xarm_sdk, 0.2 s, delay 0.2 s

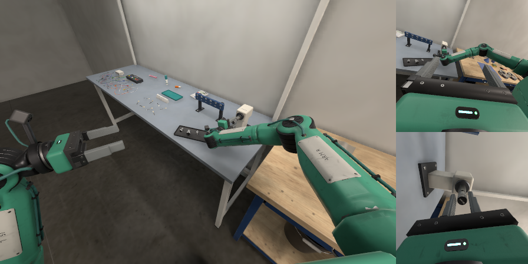R 805 -294 125, 67 -75 0, 24 21 95, 31. L 443 174 384, 44 -89 -7, -86 -45 26, 110. Camera 139 -9 646, 75 -8 -66, -11 -99 0
right.set_servo_cartesian([805.4, -294.4, 124.6, 90.1, 18.6, 41.8])
right.set_gripper_position(236)
left.set_servo_cartesian([443.2, 173.9, 384.3, 105.4, -74.5, 11.6])
left.set_gripper_position(850)

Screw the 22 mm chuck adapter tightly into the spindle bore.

right.set_servo_cartesian([805.6, -294.7, 124.8, 90.1, 27.7, 41.4])
right.set_gripper_position(82)
left.set_servo_cartesian([443.1, 174.2, 384.2, 105.4, -74.5, 11.5])
